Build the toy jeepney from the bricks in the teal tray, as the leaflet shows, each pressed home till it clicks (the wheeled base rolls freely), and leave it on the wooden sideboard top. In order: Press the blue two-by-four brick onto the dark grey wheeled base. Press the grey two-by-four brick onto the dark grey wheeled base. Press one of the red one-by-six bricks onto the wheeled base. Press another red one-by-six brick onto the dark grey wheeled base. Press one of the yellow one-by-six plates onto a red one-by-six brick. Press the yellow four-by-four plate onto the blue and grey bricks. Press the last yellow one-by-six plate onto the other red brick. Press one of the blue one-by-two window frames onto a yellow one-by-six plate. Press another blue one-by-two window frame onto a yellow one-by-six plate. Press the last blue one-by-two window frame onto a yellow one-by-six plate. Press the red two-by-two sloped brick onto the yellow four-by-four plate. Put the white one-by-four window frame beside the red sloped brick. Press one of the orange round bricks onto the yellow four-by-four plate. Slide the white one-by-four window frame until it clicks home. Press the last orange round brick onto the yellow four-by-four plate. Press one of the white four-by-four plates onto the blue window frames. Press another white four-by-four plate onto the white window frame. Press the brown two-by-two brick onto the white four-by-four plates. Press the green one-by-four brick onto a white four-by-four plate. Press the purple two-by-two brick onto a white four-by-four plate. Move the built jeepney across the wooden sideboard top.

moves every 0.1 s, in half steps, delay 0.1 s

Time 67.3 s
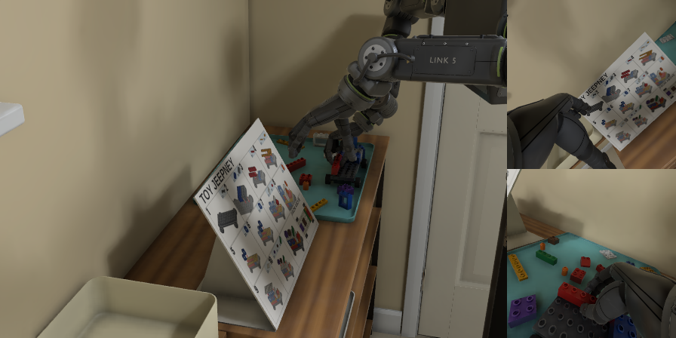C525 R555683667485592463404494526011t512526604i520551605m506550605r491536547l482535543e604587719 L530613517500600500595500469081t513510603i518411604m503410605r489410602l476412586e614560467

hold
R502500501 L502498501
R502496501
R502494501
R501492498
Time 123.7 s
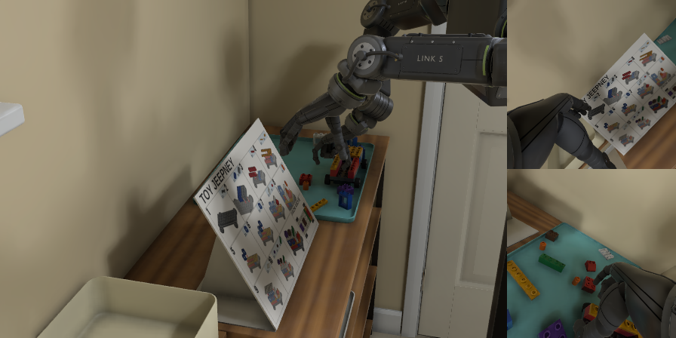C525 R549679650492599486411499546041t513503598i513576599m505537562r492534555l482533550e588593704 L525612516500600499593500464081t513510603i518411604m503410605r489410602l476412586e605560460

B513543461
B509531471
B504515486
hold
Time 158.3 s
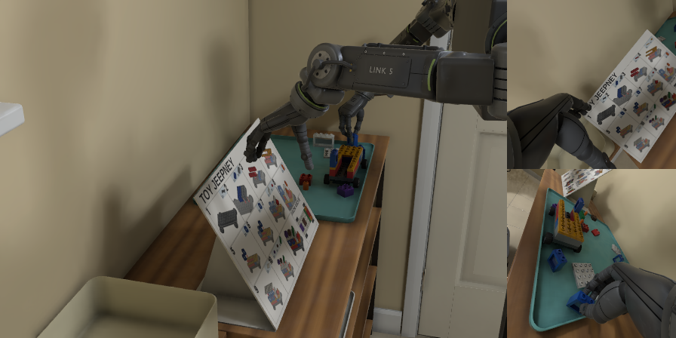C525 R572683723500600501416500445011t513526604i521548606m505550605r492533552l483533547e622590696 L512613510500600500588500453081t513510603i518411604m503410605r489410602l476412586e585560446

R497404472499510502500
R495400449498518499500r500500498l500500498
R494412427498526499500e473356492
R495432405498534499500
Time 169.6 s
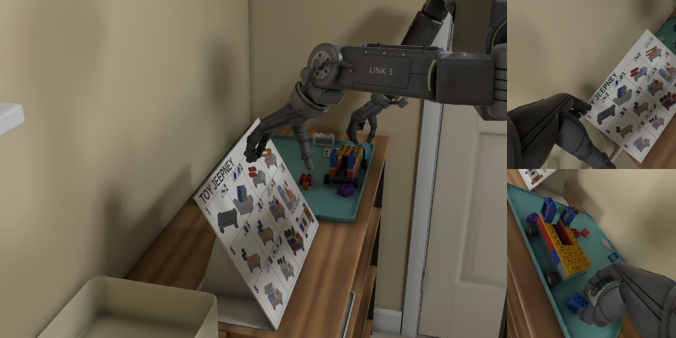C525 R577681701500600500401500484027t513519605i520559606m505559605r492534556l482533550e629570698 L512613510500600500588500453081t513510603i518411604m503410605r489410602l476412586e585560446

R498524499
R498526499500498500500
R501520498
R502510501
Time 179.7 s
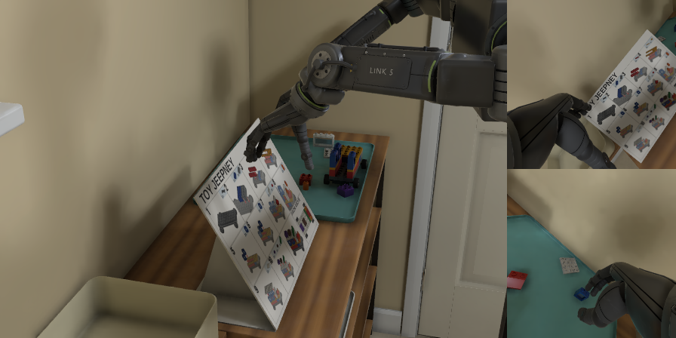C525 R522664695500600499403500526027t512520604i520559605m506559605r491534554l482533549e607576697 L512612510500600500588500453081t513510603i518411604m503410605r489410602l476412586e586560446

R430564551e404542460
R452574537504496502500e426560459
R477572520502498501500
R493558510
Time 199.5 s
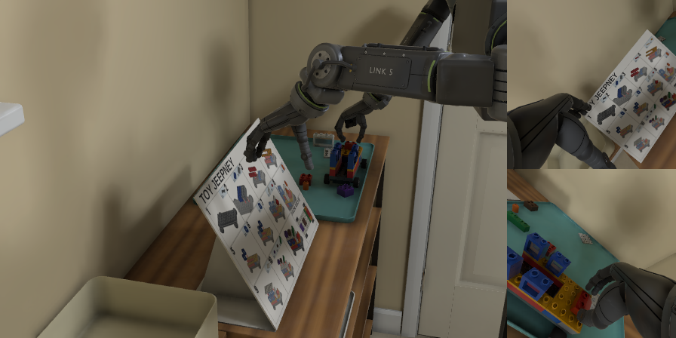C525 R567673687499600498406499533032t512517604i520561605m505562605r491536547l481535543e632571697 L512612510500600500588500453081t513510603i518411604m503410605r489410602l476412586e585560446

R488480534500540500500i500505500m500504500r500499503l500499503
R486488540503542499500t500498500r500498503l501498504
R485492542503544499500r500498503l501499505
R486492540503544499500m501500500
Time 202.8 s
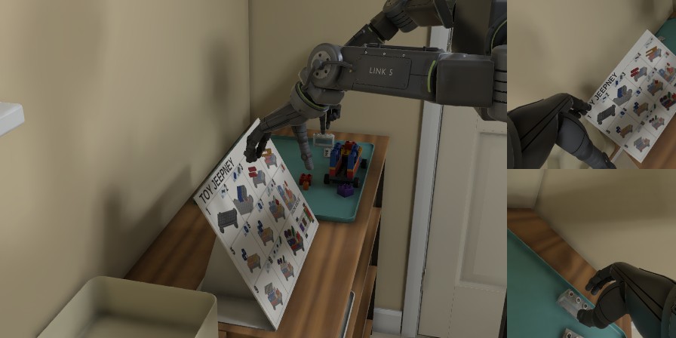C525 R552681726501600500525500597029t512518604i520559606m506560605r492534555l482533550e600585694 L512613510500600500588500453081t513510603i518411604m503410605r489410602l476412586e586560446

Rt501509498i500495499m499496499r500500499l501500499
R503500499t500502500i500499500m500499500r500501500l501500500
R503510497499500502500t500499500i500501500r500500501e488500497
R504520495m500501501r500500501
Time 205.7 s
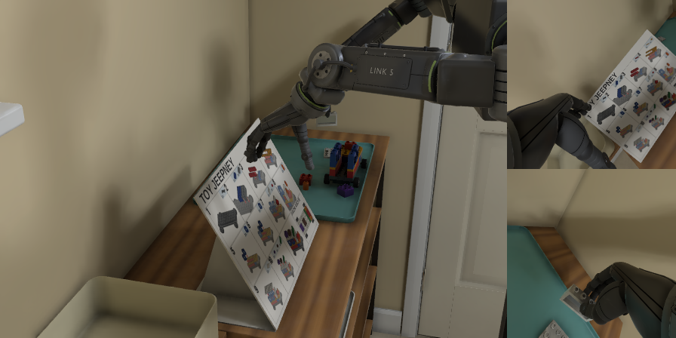C525 R553666722500600500493500600010t513526604i519549606m505549605r492533549l482533545e614576698 L512613510500600500588500453081t513510603i518411604m503410605r489410602l476412586e586560446

R510474474500452500500
R510478474499452502500
R510482474499454502500
R509484476500454500500
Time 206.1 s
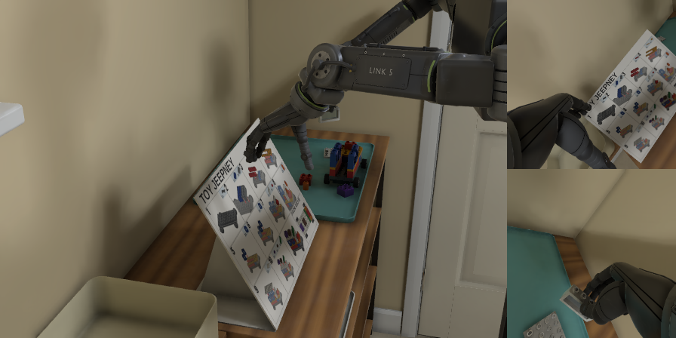C525 R554661718500600500465500594010t513526604i519549606m505549605r492534548l482534544e623573698 L512613510500600500588500453081t513510603i518411604m503410605r489410602l476412586e585560446

R509486476500454500500
R509488476500452500500
R510490474497452501500
R510492474498454499500
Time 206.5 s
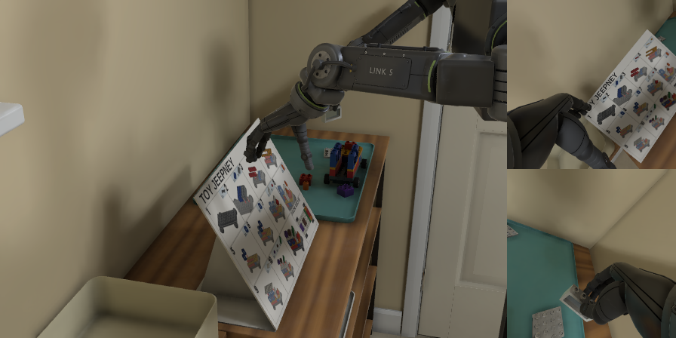C525 R555659714500600501439499579010t513526604i519549606m505549605r492534548l482534544e630570698 L512613510500600500588500453081t513510603i518411604m503410605r489410602l476412586e585560446

R510492474499454502500
R509494476500454500500e528494497
R509494476500454500500e522492495
R510496474500454500500e517490497
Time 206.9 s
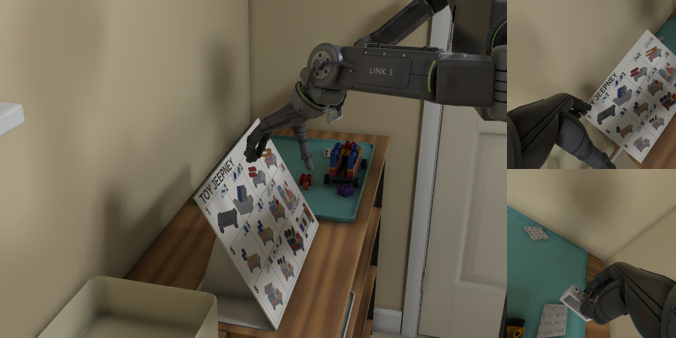C525 R557658709500600500419500559010t513526604i519549606m505549605r492534548l482534544e635568697 L512613510500600500588500453081t513510603i518411604m503410605r489410602l476412586e585560446

R510498474499454502500e512486497
R510498474499452502500
R510498474500452500500
R510498474500454500500
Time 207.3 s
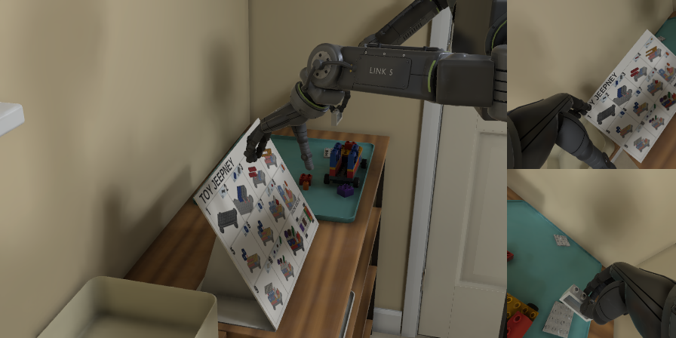C525 R558658705500600500406499533010t513526604i519549606m505549605r492534548l482534544e637566696 L512613510500600500588500453081t513510603i518411604m503410605r489410602l476412586e585560446

R509498476498454499500
R508500477498458499500
R508500482500464500500
R508500484500470500500t501517495i499490496m500492497r499501499l500501499
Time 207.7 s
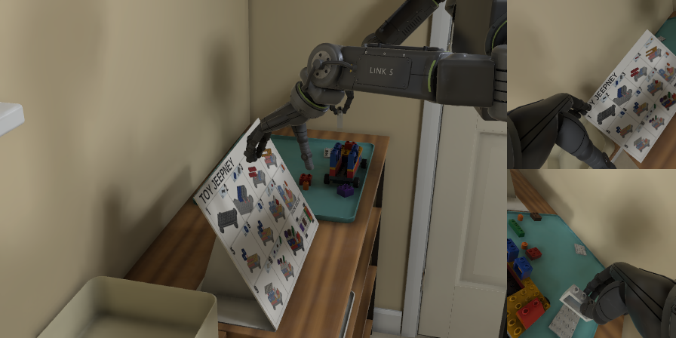C525 R559658700500600500400500506010t513526604i519549606m505549605r492534548l482534544e634560697 L512613510500600500588500453081t513510603i518411604m503410605r489410602l476412586e585560446

R508500484500470500500
R508502477500464500500
R508502473500458500500
R509502471498454499500
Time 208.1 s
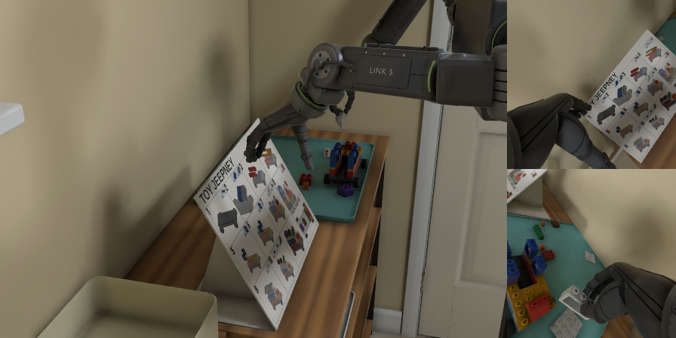C525 R560658698499600501401500486011t512526604i520548605m505550606r491535547l482535543e623552696 L512613510500600500588500453081t513510603i518411604m503410605r489410602l476412586e585560446

R512502470498454499500
R513502473498452499500
R512502475500454500500
R512504475500454500500
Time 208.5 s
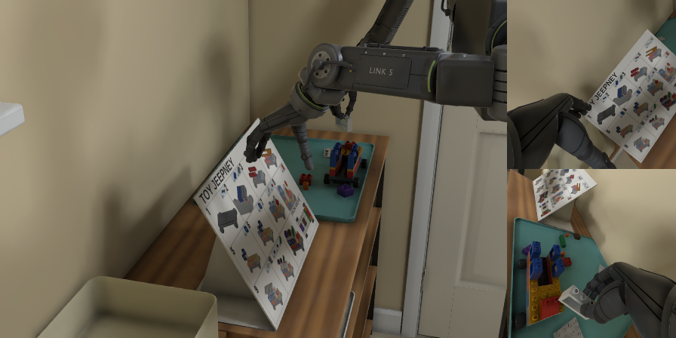C525 R561658693500600500409500458010t512526604i520548605m505550606r491535547l482535543e614549695 L512613510500600500588500453081t513510603i518411604m503410605r489410602l476412586e585560446

R510504474500454500500
R509504476500452500500t503518494i498492497r500501500
R509504476500452500500
R510506474500454500500
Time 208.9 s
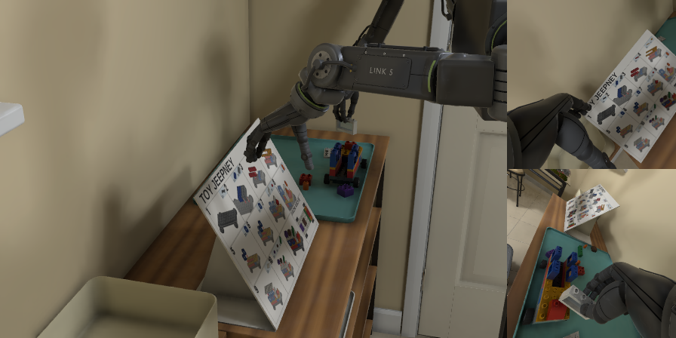C525 R562659688499600500425500433011t512526604i520549605m505550606r491536547l482535543e608549694 L512613510500600500588500453081t513510603i518411604m503410605r489410602l476412586e586560446

R510508474500454500500
R510512474500454500500
R509514476498454499500
R508520477500456500500
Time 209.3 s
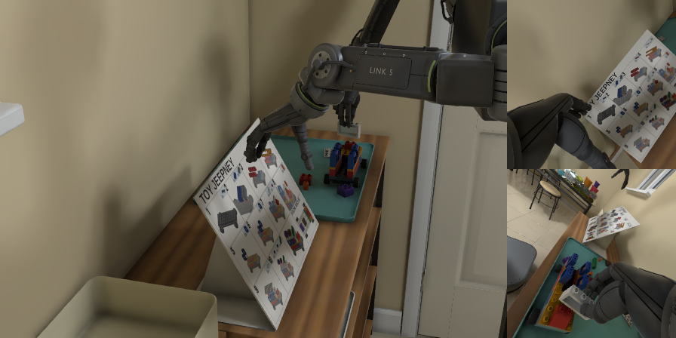C525 R564661684499600500448500415011t512526604i519549605m505550606r491536547l482535543e603550694 L512613510500600500588500453081t513510603i518411604m503410605r489410602l476412586e586560446

R507524479500462500500
R507532485500472500500
R506532492500482500500
R503524497
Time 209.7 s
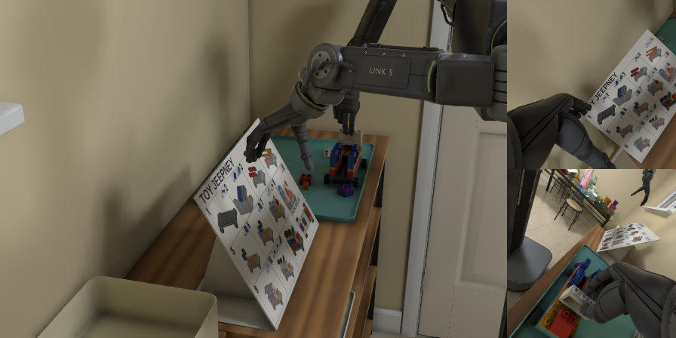C525 R565666680500600500468500405011t512526604i519549605m505550606r491536547l482535543e599555693 L512613510500600500588500453081t513510603i518411604m503410605r489410602l476412586e586560446

hold
hold
R503498499
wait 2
R500500500500502500500
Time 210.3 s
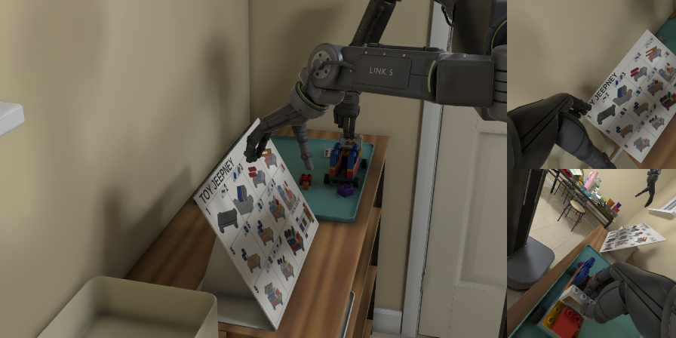C525 R565669680500600500470500405011t512526604i519549605m505550606r491536547l482535543e598558694 L512613510500600500588500453081t513510603i518411604m503410605r489410602l476412586e586560446

R499502502500504500500
R499502502499506502500
R499502502499506502500t504518493m499492496
R502502501
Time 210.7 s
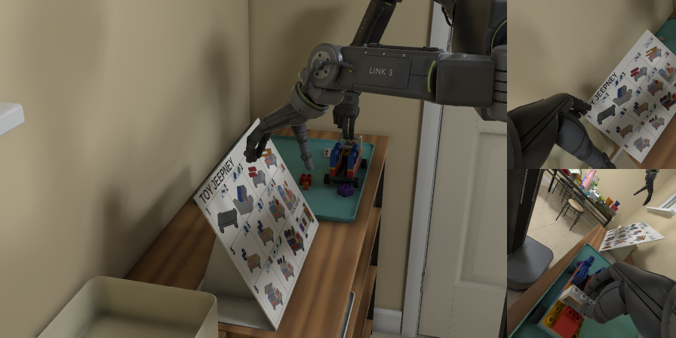C525 R565669681499600500467500406011t512526604i519549605m505550606r491536547l482535543e598558694 L512613510500600500588500453081t513510603i518411604m503410605r489410602l476412586e586560446

R502502501
hold
hold
R503500499t501517494i499490496
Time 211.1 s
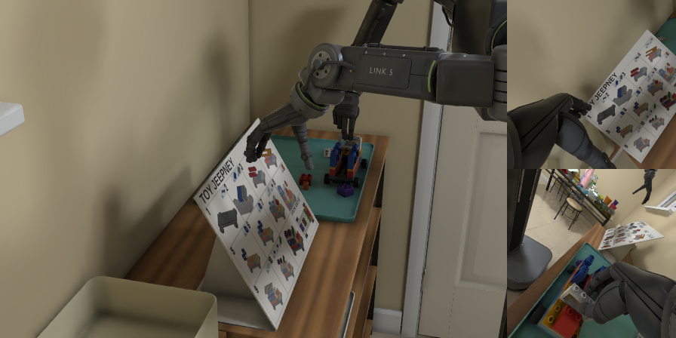C525 R564670681499600500466499406010t514527604i519550606m505549605r491536547l482535543e599559694 L512613510500600500588500453081t513510603i518411604m503410605r489410602l476412586e586560446

R503502499
hold
R503504499
R503504499
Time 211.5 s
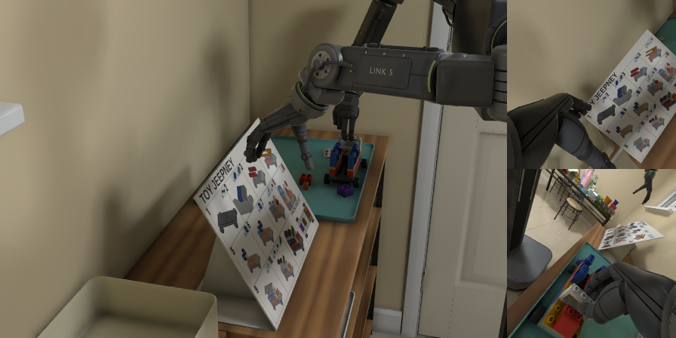C525 R564670681499600500466499406010t514526604i520550605m505549605r491536547l482535543e599559694 L512613510500600500588500453081t513510603i518411604m503410605r489410602l476412586e586560446

hold
hold
hold
hold
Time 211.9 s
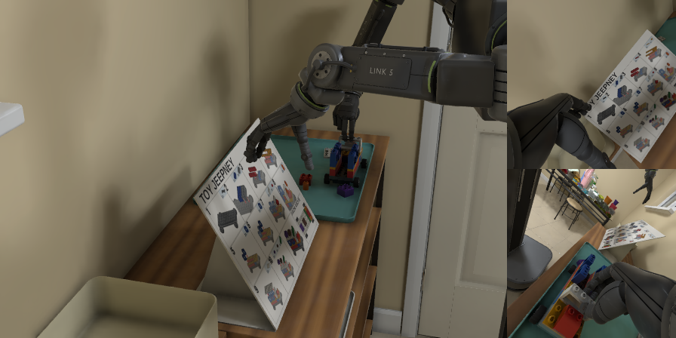C525 R565671681499600500466499406010t514526604i520549605m505549605r491536547l482535543e599560694 L512613510500600500588500453081t513510603i518411604m503410605r489410602l476412586e586560446

Rt500517494
R502496501
R502492501
R501490498
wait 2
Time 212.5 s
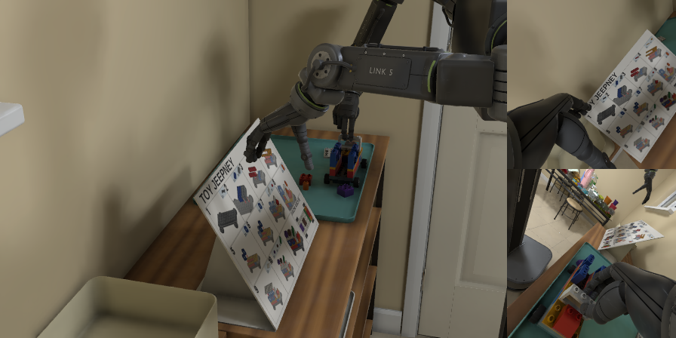C525 R564670681499600500466499406010t512526604i520549605m505550605r491536547l482535543e599559694 L512613510500600500588500453081t513510603i518411604m503410605r489410602l476412586e586560446

hold
hold
R501498503500496500500
R503498503497494501500
R503500503
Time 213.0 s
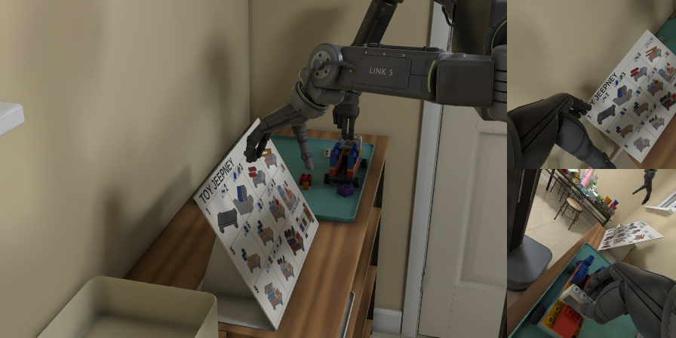C525 R564669681499600500467499406010t512526604i520549605m505550605r491536547l482535543e599559694 L512613510500600500588500453081t513510603i518411604m503410605r489410602l476412586e586560446

R504502502
hold
R502500501
R502500501
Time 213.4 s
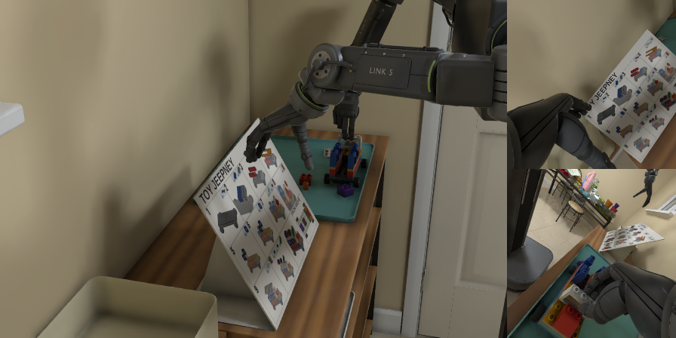C525 R565670682499600498469498405010t512526604i520549605m505550605r491536547l482535543e599560694 L512613510500600500588500453081t513510603i518411604m503410605r489410602l476412586e586560446

R503502499
R501502498
R501504498
R503504499
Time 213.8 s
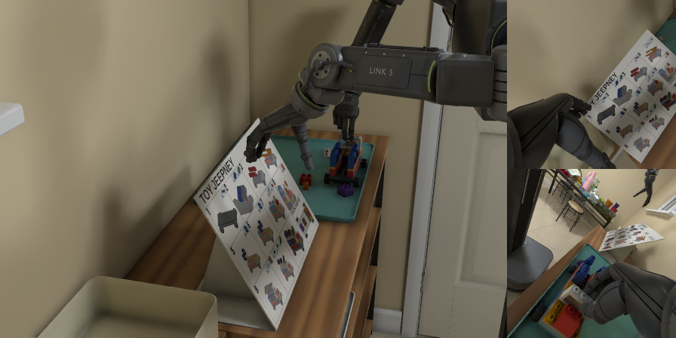C525 R565670682499600498469498405010t512526604i520549605m505550605r491536547l482535543e599560694 L512613510500600500588500453081t513510603i518411604m503410605r489410602l476412586e586560446

R503504499
hold
hold
hold
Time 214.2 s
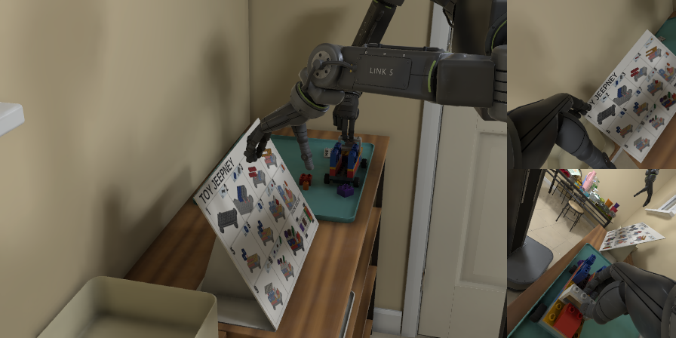C525 R565671682499600498469498405010t512526604i520549605m505550605r491536547l482535543e598561694 L512613510500600500588500453081t513510603i518411604m503410605r489410602l476412586e586560446

hold
R502502501t503525490i497486495m500488494
R502504501t504529486i497484493m500485492
R503506499t504531486i496483493
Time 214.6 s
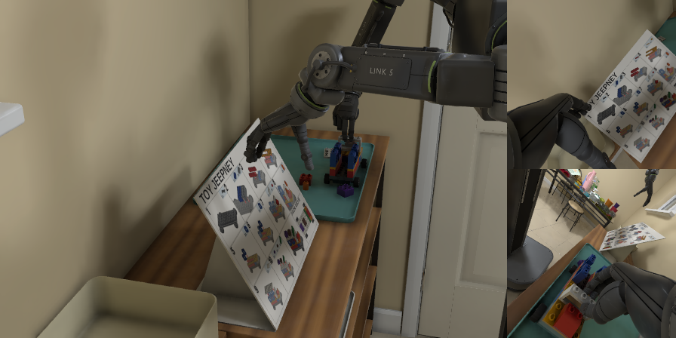C525 R564671682499600498469498405010t512527604i520549605m505549605r491536547l482535543e598561694 L512613510500600500588500453081t513510603i518411604m503410605r489410602l476412586e585560446

R503508499t504531485
R504510500
R504512502
R504512502
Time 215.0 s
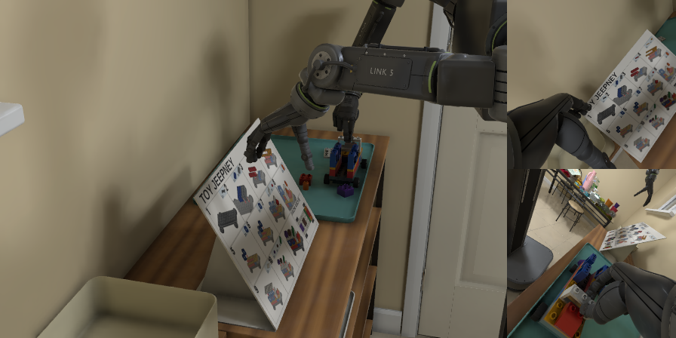C525 R565672681499600498469498405009t512526604i515547605m507548604r491536547l482535543e598561694 L512613509500600500588500453081t513510603i518411604m503410605r489410602l476412586e585560446

R501512503
R501512503
hold
Ri502486494m497488495
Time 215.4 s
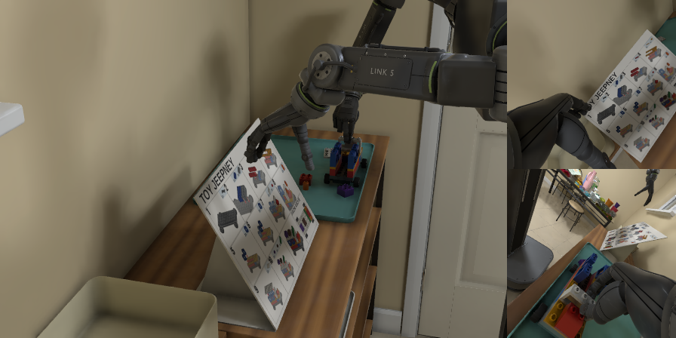C525 R565672681499600499469498405009t512525604i515547605m507548604r491536547l482535543e598562694 L512613509500600500588500453081t513510603i518411604m503410605r489410602l476412586e585560446

hold
hold
hold
hold
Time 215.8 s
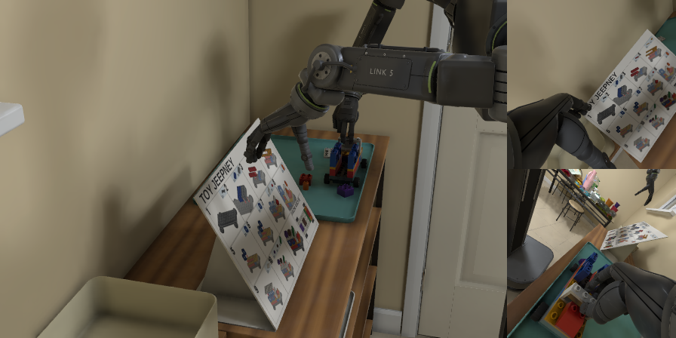C525 R564673682499600499469498405003t513531603i521547605m503547604r491536547l482535543e598563694 L512613509500600500588500453081t513510603i518411604m503410605r489410602l476412586e585560446

Rt503521489i496486494m501488494
hold
hold
Ri499485493
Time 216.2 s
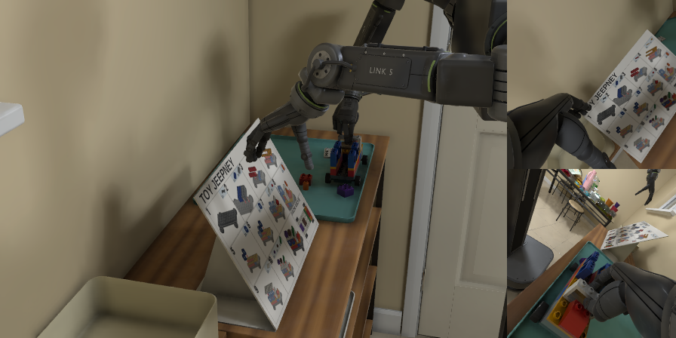C525 R565674682499600498469498405000t513535602i518545604m507544604r491536547l482535543e598563694 L512612510500600500588500453081t513510603i518411604m503410605r489410602l476412586e586560446

hold
hold
hold
hold
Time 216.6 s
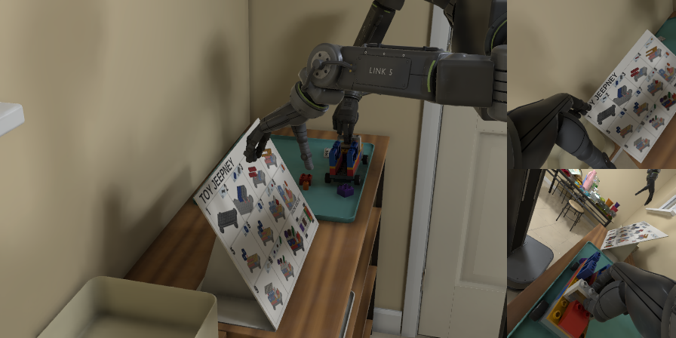C525 R564674682499600498469498405000t512534602i516544604m507543604r491536547l482535543e598563694 L512613510500600500588500453081t513510603i518411604m503410605r489410602l476412586e586560446

hold
hold
R503496499t503522489i501486493
R503490499t501511496i501492497m499495498
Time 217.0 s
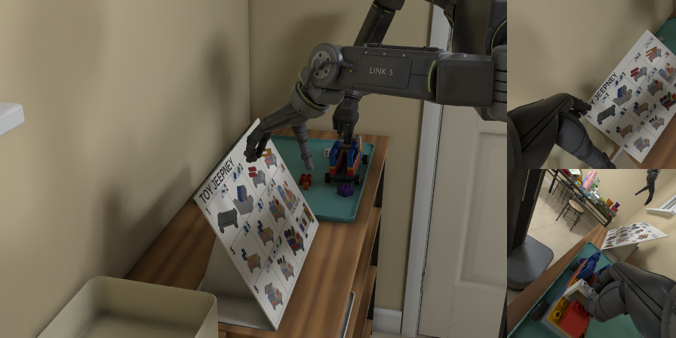C525 R565674682499600498469498405000t512534602i516544604m507543604r491536547l482535543e598563694 L512613510500600500588500453081t513510603i518411604m503410605r489410602l476412586e586560446

R503486499t500499500i499500500m500499500
R502484496i499501500m500501500
R501486498t501499500i499501500m500502500
R501474498t501499500i499502500
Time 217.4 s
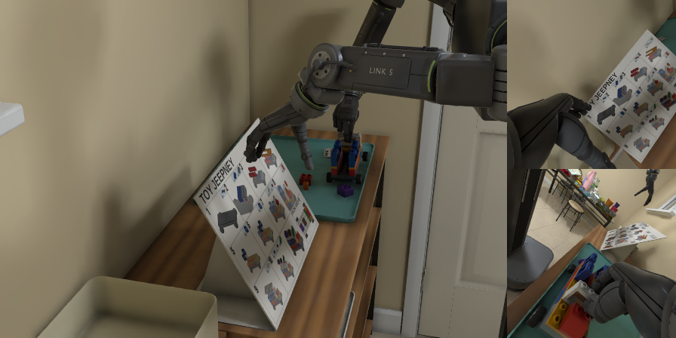C525 R565672682499600499469498405001t511532602i516546605m507545604r491536547l482535543e599562694 L512613510500600500588500453081t513510603i518411604m503410605r489410602l476412586e586560446

R503464499500502500500t501498500i499502500m501503500
R496462498500514500500t501489501i500511500m501511500r500499503l500499501
R489470499500528500500t502487501i501514499m500511500l500498504
R485480500498538499500t502486501i502510500m499509500r500498504l500499503
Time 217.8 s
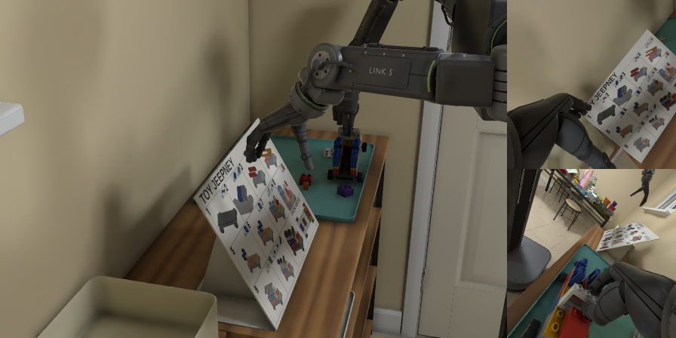C525 R564666682499600499464498407015t512524603i516552605m507553605r491535549l482534543e600557694 L512613510500600500588500453081t513510603i518411604m503410605r489410602l476412586e586560446

R482488501498542499500t501494501r500499504l501498503
R482494501500544500500t500501501i501501501r500499504l501499503
R482496501500544500500i502500501r500500504
R482496501500544500500r500500502
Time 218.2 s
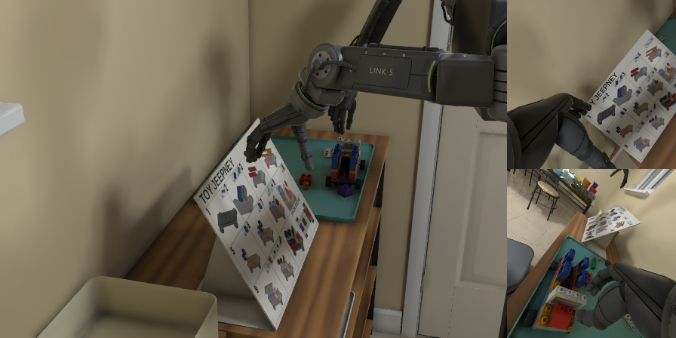C525 R560665682499600499441498419029t513517604i518560605m506559605r491534554l482532548e603555695 L512613510500600500588500453081t513510603i518411604m503410605r489410602l476412586e586560446

R482496501499544502500r500500501l500500501
R482498501501544503500l500500501
R482498501501544503500
R482498501500544500500
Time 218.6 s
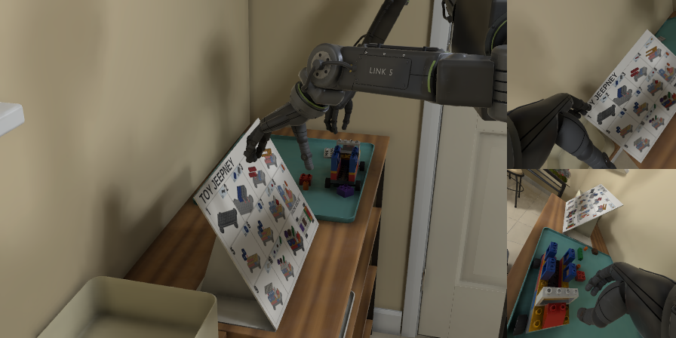C525 R557664682498600499421498438027t513519605i520559606m506559605r492534555l482532549e609556696 L512613510500600500588500453081t513510603i518411604m503410605r489410602l476412586e586560446

R482498501500544500500
R482498501500544500500
R483498503502544501500
R484500501500540500500
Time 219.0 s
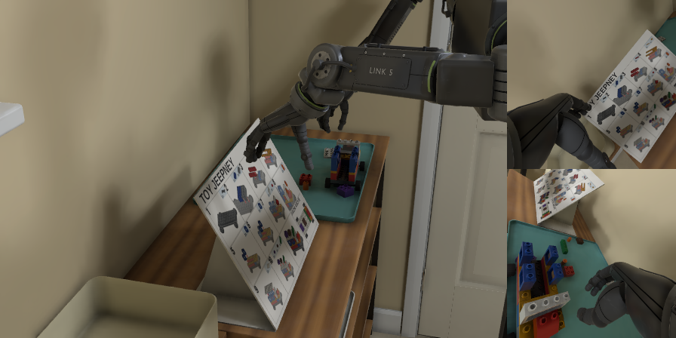C525 R553664683498600500407498462027t513519605i520559606m506559605r492534555l482532550e615559697 L512613510500600500588500453081t513510603i518411604m503410605r489410602l476412586e585560446

R486500498500536500500
R486500496500530500500
R486498498501524503500
R490498498501516503500
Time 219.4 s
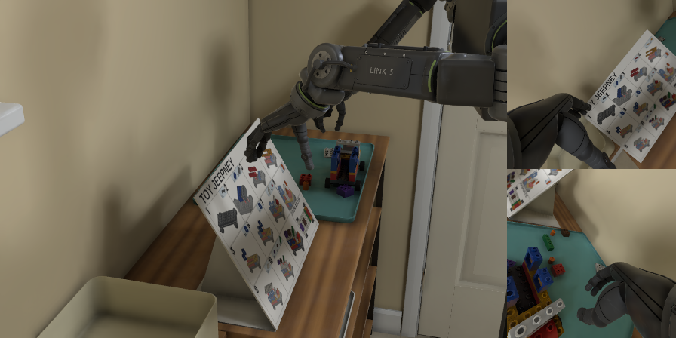C525 R551664683498600500401498483027t513519605i520559606m506559605r492534555l482532550e623566698 L512612510500600500588500453081t513510603i518411604m503410605r489410602l476412586e585560446

hold
hold
hold
hold
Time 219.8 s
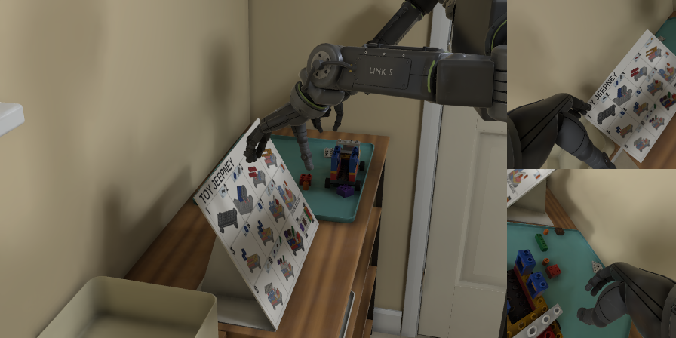C525 R549664683497600501401498488027t513519605i520559606m506559605r492534555l482532550e624567698 L512613510500600500588500453081t513510603i518411604m503410605r489410602l476412586e585560446

Ri500501500
Rt499495501i499507501m499494497
Rt499485501i497517501m498483485
Rt500476500i495524499m499480471
Rt500476498i495522497m501485466
R503498499i496513497
